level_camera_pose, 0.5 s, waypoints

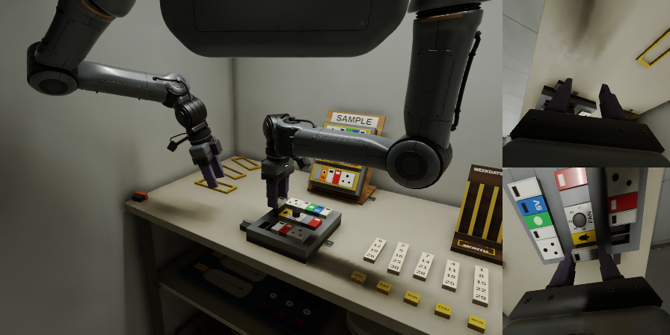R 72 415 843, 1 100 0, -58 1 -81, 44. L -107 378 911, 29 96 4, 23 -11 97, 52. Base. Camera 500, 0 35 94, 100 1 0
R518604461501600500442501419044 L473594478529596504523489597052 B500500500

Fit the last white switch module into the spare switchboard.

R518605461500600500442500419034
